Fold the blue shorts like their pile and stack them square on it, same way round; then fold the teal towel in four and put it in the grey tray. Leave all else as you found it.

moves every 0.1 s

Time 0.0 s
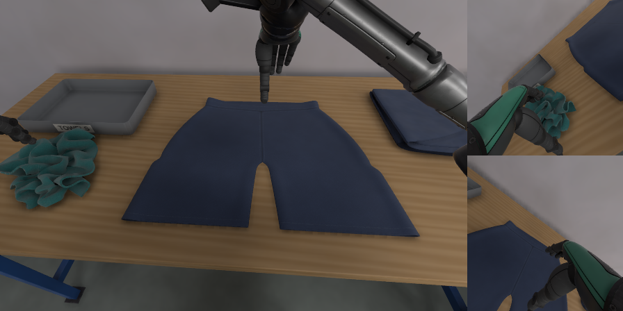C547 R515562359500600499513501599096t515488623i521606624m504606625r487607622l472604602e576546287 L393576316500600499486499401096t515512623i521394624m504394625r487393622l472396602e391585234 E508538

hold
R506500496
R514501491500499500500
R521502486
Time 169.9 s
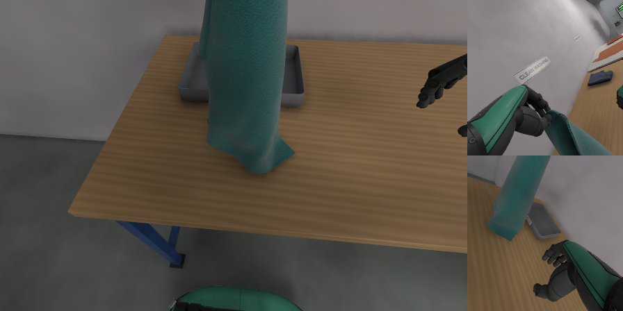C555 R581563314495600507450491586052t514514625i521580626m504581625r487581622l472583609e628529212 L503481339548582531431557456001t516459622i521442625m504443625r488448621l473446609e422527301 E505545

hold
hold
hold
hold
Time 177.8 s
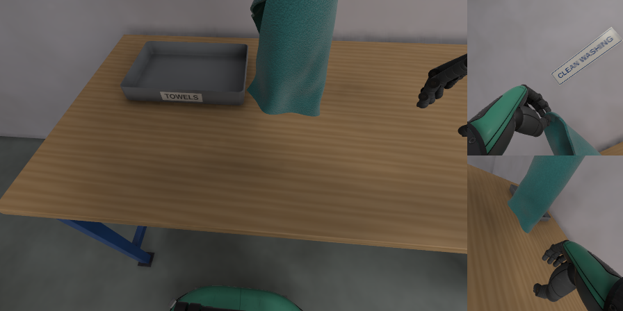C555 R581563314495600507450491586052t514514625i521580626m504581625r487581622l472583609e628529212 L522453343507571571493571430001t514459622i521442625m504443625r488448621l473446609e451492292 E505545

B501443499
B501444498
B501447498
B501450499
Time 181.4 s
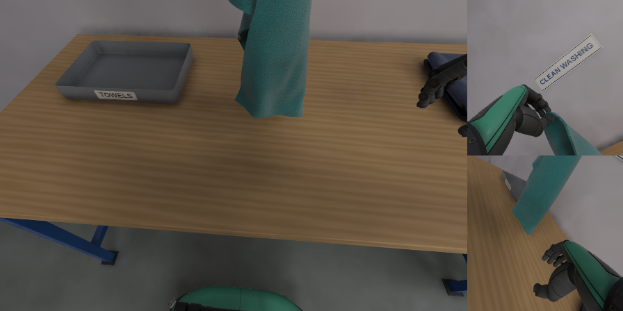C555 R581563314495600507450491586052t514514625i521580626m504581625r487581622l472583609e628529212 L515467353506570571494571430001t514459622i521442625m504443625r488448621l473446609e443502298 E505545

L490516513
L490516513499501500500
L490518513499502500500
L489518515499502500500e484514503
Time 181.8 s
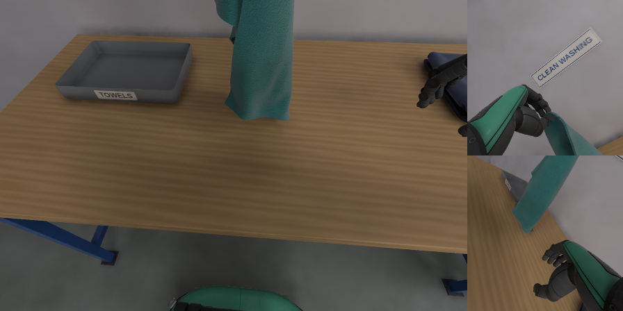C555 R581563314495600507450491586052t514514625i521580626m504581625r487581622l472583609e628529212 L511474359507571570493570429001t514459622i521442625m504443625r488448621l473446609e438508300 E505545

L489518515499502501500e484512501
L488519516498502501500
L488519515498502500500
L488520516
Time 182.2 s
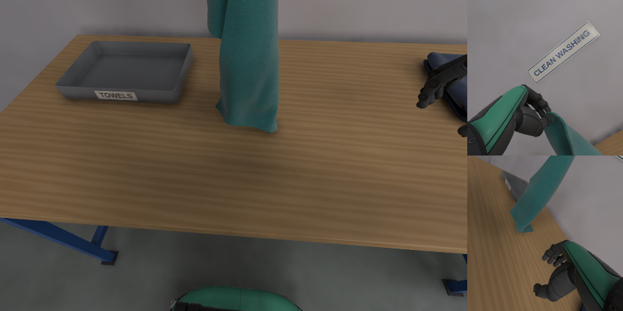C555 R582563314495600507450491586052t514514625i521580626m504581625r487581622l472583609e628529212 L506483366509573568491568427001t514459622i521442625m504443625r488448621l473446609e431514301 E505545

L488520516499502500500
L487520517499502500500
L487519516499502500500
L488518515499502500500
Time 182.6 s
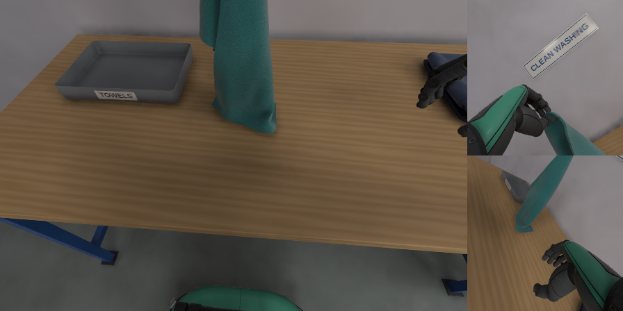C555 R581563314495600507450491586052t514514625i521580626m504581625r487581622l472583609e628529212 L500492373510574566488567427001t514459622i521442625m504443625r488448621l473446609e426521301 E505545

L488518516499502500500
L488519516498502500500
L487520517498502500500
L487521518498501501500e489508497
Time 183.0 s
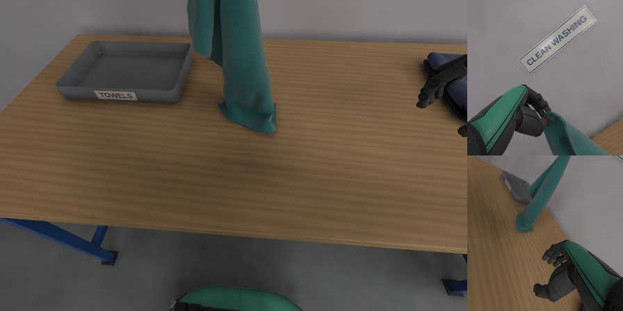C555 R581563314495600507450491586052t514514625i521580626m504581625r487581622l472583609e628529212 L495500381512576564486565425001t514459622i521442625m504443625r488448621l473446609e421526301 E505545

L487521518498501501500
L487520517498502500500
L487520517497502500500
L487520517
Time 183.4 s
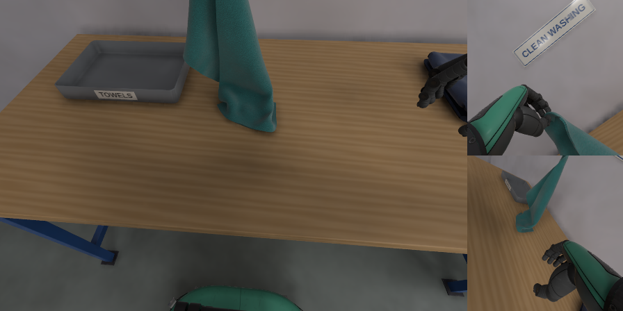C555 R581563313495600507450491586052t514514625i521580626m504581625r487581622l472583609e628529212 L490509388513579561484562423001t514459622i521442625m504443625r488448621l473446609e418530300 E505545

L487518517498501500500
L488518516498502500500
L489516514498502501500
L491515512498502501500
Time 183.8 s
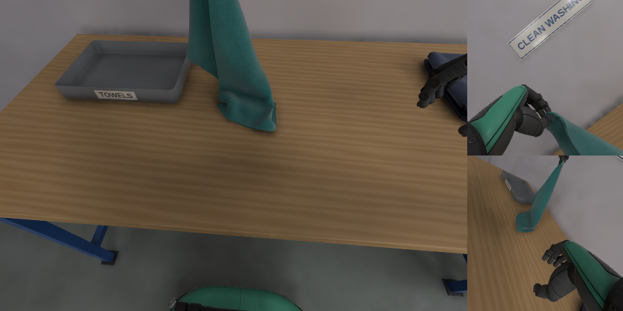C555 R581563313495600507450491586052t514514625i521580626m504581625r487581622l472583609e628529212 L485516394514580558482560422001t514459622i521442625m504443625r488448621l473446609e416533299 E505545

L492512510498502500500
L493509509498501500500
L496505505
hold
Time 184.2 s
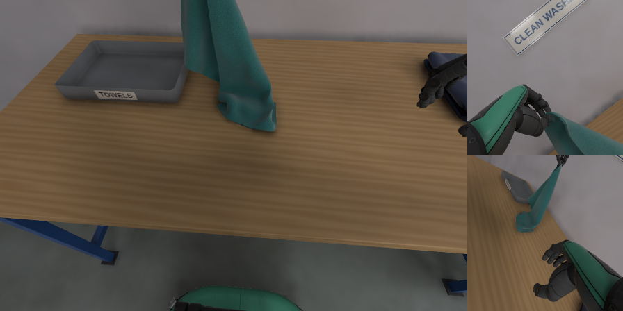C555 R582563313495600507450491586052t514514625i521580626m504581625r487581622l472583609e628529212 L483521398515582556480557421001t515459622i521442625m504443625r488448621l473446609e416534299 E505545

hold
hold
hold
hold
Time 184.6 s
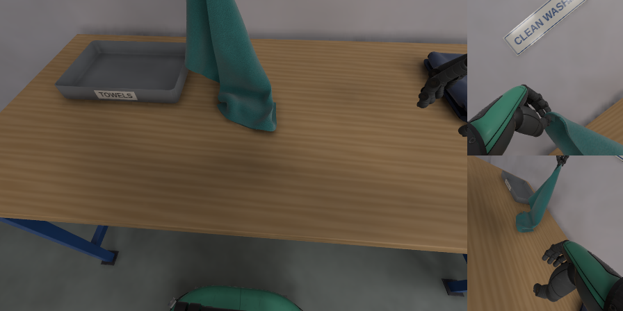C555 R581563313495600507450491586052t514514625i521580626m504581625r487581622l472583609e628529212 L483521398514582556480558421001t515459622i521442625m504443625r488448621l473446609e416535299 E505545

hold
hold
hold
hold
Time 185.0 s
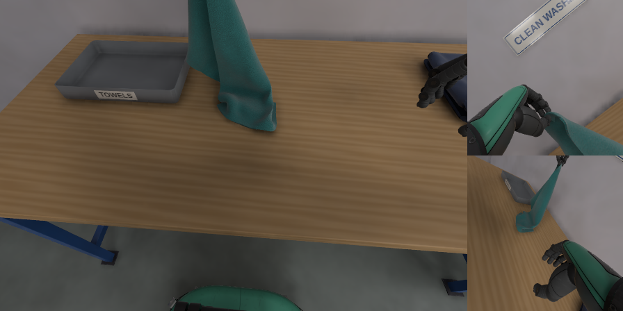C555 R581563313495600507450491586052t514514625i521580626m504581625r487581622l472583609e628529212 L483521398514582556480558421001t515459622i521442625m504443625r488448621l473446609e416535299 E505545

hold
hold
hold
hold
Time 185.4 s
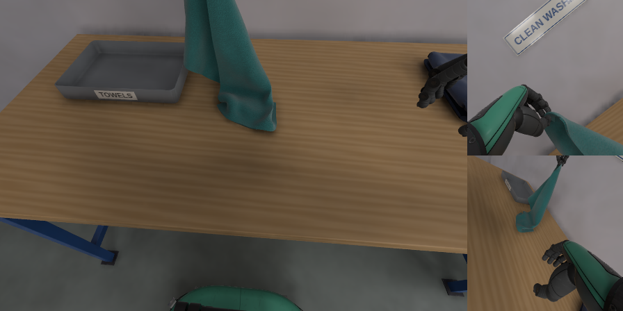C555 R581563313495600507450491586052t514514625i521580626m504581625r487581622l472583609e628529212 L483521398514582556480558421001t515459622i521442625m504443625r488448621l473446609e416535299 E505545

hold
hold
hold
hold
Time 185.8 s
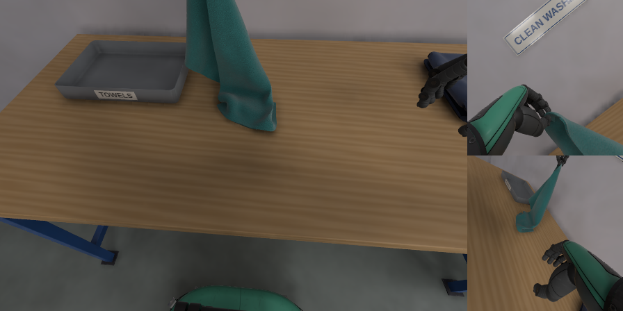C555 R581563313495600507450491586052t514514625i521580626m504581625r487581622l472583609e628529212 L483521398514582556480558421001t515459622i521442625m504443625r488448621l473446609e416535299 E505545

hold
hold
hold
hold
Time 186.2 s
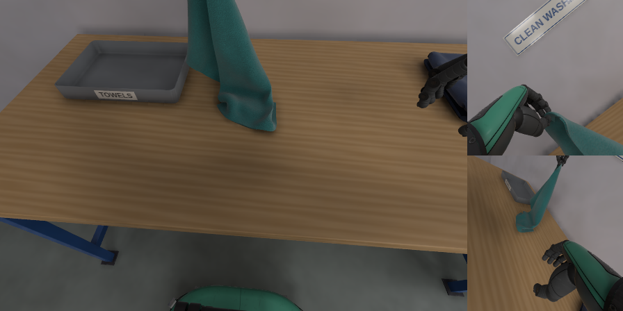C555 R581563313495600507450491586052t514514625i521580626m504581625r487581622l472583609e628529212 L483521398514582556480558421001t515459622i521442625m504443625r488448621l473446609e416535299 E505545

hold
hold
hold
hold
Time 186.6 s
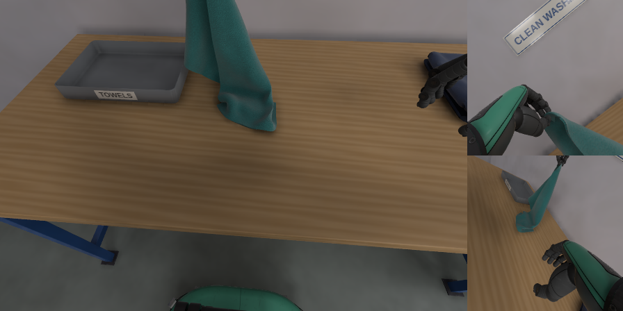C555 R581563313495600507450491586052t514514625i521580626m504581625r487581622l472583609e628529212 L483521398514582556480558421001t515459622i521442625m504443625r488448621l473446609e416535299 E505545

hold
hold
hold
hold
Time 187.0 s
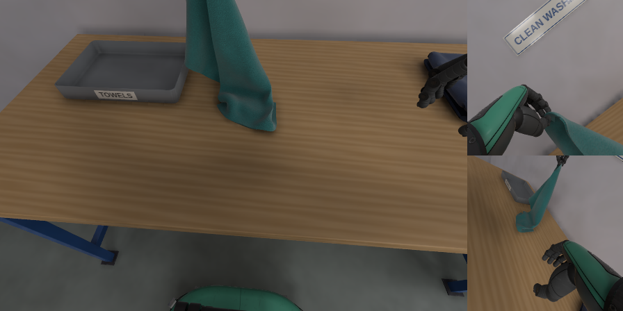C555 R581563313495600507450491586052t514514625i521580626m504581625r487581622l472583609e628529212 L483521398514582556480558421001t515459622i521442625m504443625r488448621l473446609e416535299 E505545

hold
hold
hold
hold
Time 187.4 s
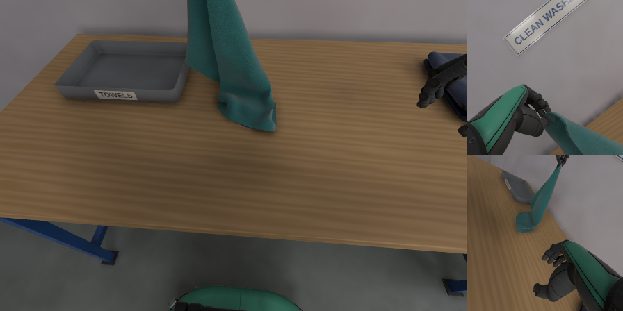C555 R581563313495600507450491586052t514514625i521580626m504581625r487581622l472583609e628529212 L483521398514582556480558421001t515459622i521442625m504443625r488448621l473446609e416535299 E505545

hold
hold
hold
hold
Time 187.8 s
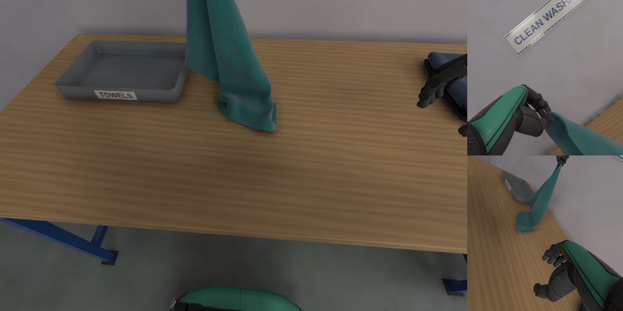C555 R581563313495600507450491586052t514514625i521580626m504581625r487581622l472583609e628529212 L483521398514582556480558421001t515459622i521442625m504443625r488448621l473446609e416535299 E505545

hold
hold
hold
hold
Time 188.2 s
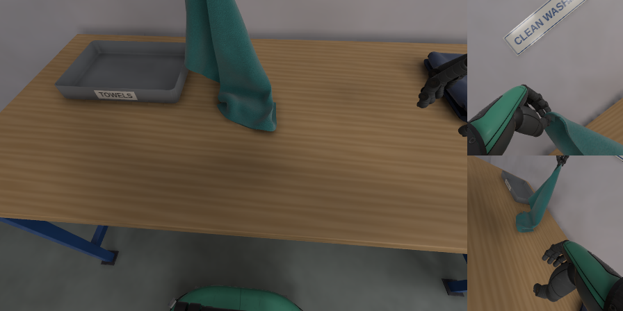C555 R581563313495600507450491586052t514514625i521580626m504581625r487581622l472583609e628529212 L483521398514582556480558421001t515459622i521442625m504443625r488448621l473446609e416535299 E505545

hold
hold
hold
hold
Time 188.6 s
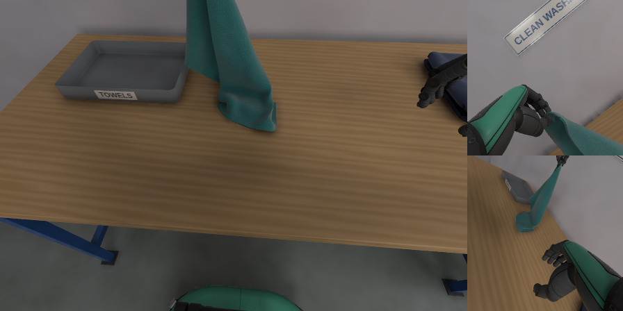C555 R581563313495600507450491586052t514514625i521580626m504581625r487581622l472583609e628529212 L483521398514582556480558421001t515459622i521442625m504443625r488448621l473446609e416535299 E505545

hold
hold
hold
hold
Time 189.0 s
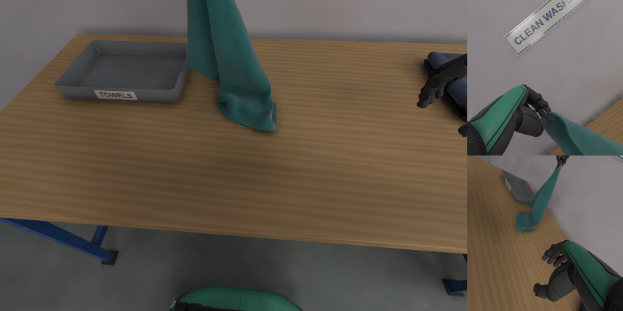C555 R581563313495600507450491586052t514514625i521580626m504581625r487581622l472583609e628529212 L483521398514582556480558421001t515459622i521442625m504443625r488448621l473446609e416535299 E505545

hold
hold
hold
L501499499 B500502499
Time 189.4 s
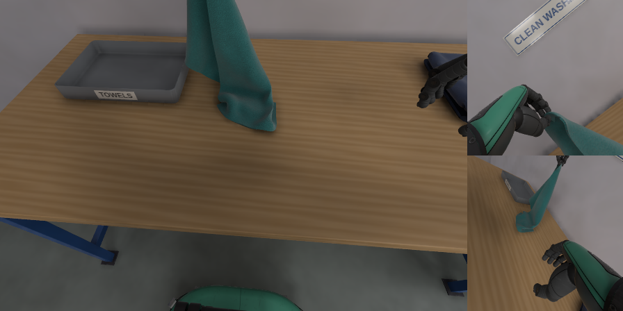C555 R581563313495600507450491586052t514514625i521580626m504581625r487581622l472583609e628529212 L483521398514582556480558421001t515459622i521442625m504443625r488448621l473446609e416535299 E505545

L502499499 B500503499
L502499499 B501504498
L501500498 B501505498
L503500498500499500500 B501507497
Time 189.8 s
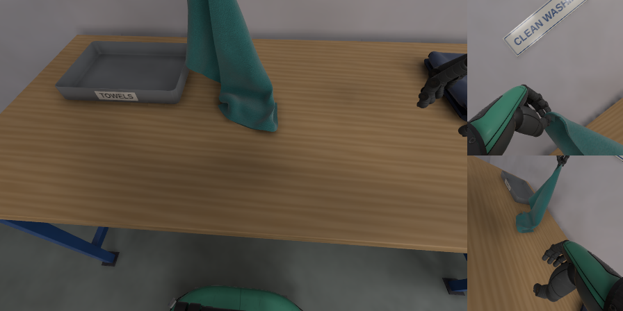C555 R581563313495600507450491586052t514514625i521580626m504581625r487581622l472583609e628529212 L484521397514582556480558421001t515459622i521442625m504443625r488448621l473446609e416535299 E505545

L503500498 B501508497
L504499497 B501509497
L505499498 B501510496
L506499498500499500500 B501510495
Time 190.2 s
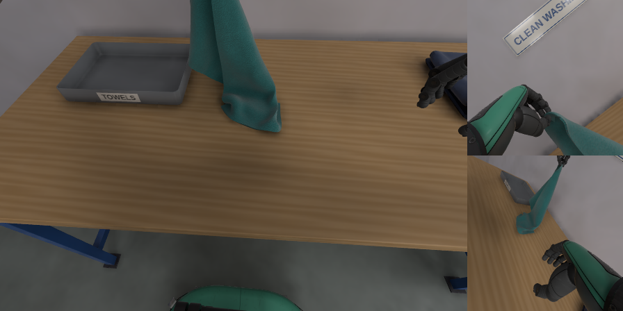C555 R581563314495600507450491586052t514514625i521580626m504581625r487581622l472583609e629529213 L486520396514582556481558421001t515459622i521442625m504443625r488448621l473446609e418535299 E505545

L506500497 B501511495
L506500497500499500500 B501512496
L506500497500499500500 B501514495
L505499497500499500500 B501514494
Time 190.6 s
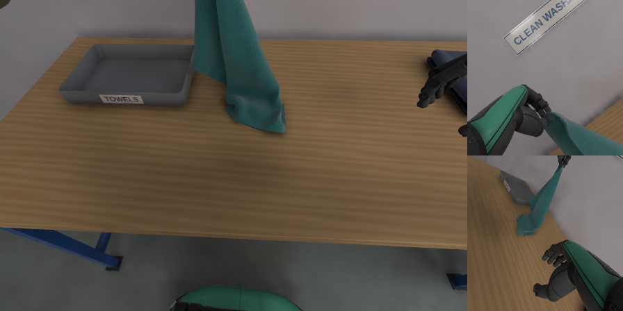C555 R581563313495600507450491586052t514514625i521580626m504581625r487581622l472583609e629529213 L489521395513582556482558420001t515459622i521442625m504443625r488448621l473446609e419535300 E505545

L506499496500499500500 B502515494
L508499496 B502515494
L509500497500498500500 B502516494
L508500497e504496501 B502516494
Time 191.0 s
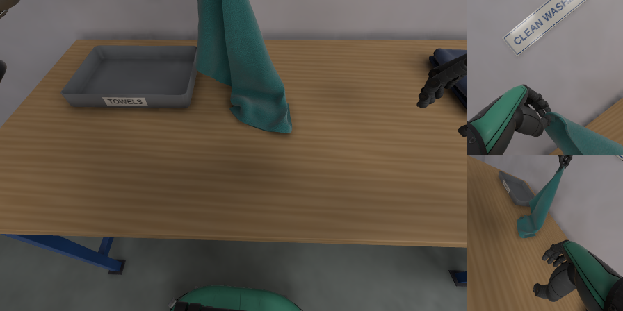C555 R581563313495600507450491586052t514514625i521580626m504581625r487581622l472583609e629529212 L492521394512582556484558420001t515459622i521442625m504443625r488448621l473446609e421534300 E505545

L508499496500499500500 B502516493
L507499496500499500500 B501516493
L509500496 B501517493
L509499496500498500500 B502517493
